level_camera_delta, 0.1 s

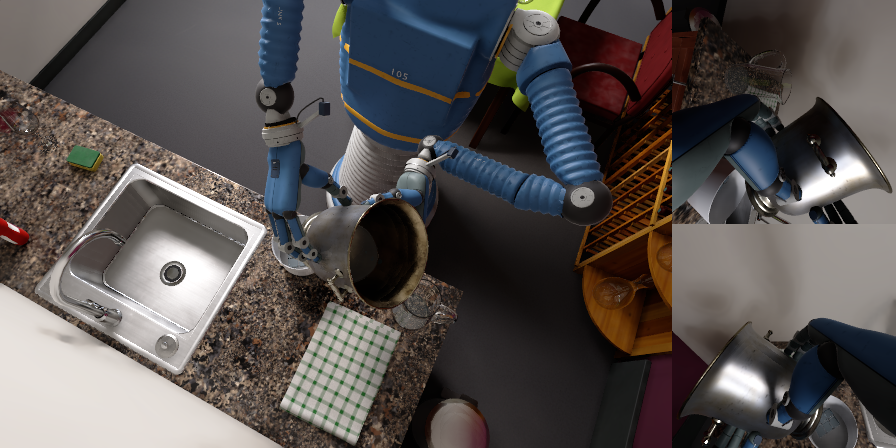R -10 948 371, 60 75 -28, -49 6 -87, 128, tips 24 3 198, 36 158 198, 6 157 199, -22 147 193. L 109 1044 391, -79 -35 -51, -23 -60 76, 129, tips 24 -2 198, 36 -158 198, 6 -156 199, -22 -145 194. Camera 2220, 0 93 37, 100 -1 0

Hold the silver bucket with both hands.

R525500495507494507485t502504500i501488502m501490501r500499500 L492488496502502513485t502495501i501512502m501509501r500501500
